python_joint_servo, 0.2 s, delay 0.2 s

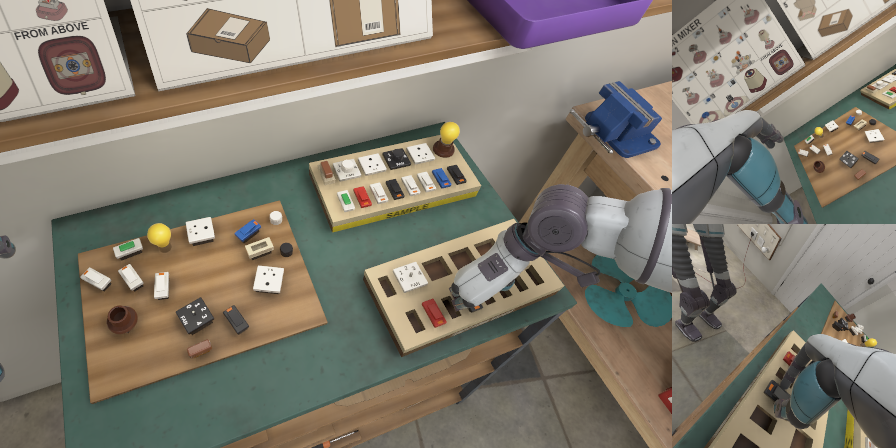R joints 122 73 -115 116 103 -53 -66, 571 -330 69, 19 -19 -96, -10 97 -21, 8, tips 21 38 153, 23 78 154, 9 56 78. L joints 87 62 -28 123 70 -105 44, 610 330 412, 0 0 -100, -100 0 0, 119, tips 22 14 152, 30 -130 154, 6 -130 154. Torso joints 482. Base. Camera 311 92 862, 52 -24 -82, -35 -94 5
right.servo_j([2.121, 1.279, -2.014, 2.027, 1.803, -0.925, -1.143])
right.gripper.move(0.008)
right.move_thumb(0.021, 0.038, 0.153)
right.move_index(0.023, 0.078, 0.154)
right.move_middle(0.009, 0.056, 0.078)
left.servo_j([1.518, 1.079, -0.489, 2.151, 1.223, -1.831, 0.767])
left.gripper.move(0.119)
left.move_thumb(0.022, 0.014, 0.152)
left.move_index(0.030, -0.130, 0.154)
left.move_middle(0.006, -0.130, 0.154)
torso.move(0.482)
base.move(0.000, 0.000, 0.000)

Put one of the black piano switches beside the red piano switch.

right.servo_j([2.137, 1.289, -1.995, 2.036, 1.811, -0.953, -1.127])
right.gripper.move(0.020)
right.move_thumb(0.022, 0.029, 0.153)
right.move_index(0.022, 0.089, 0.154)
right.move_middle(0.009, 0.055, 0.084)
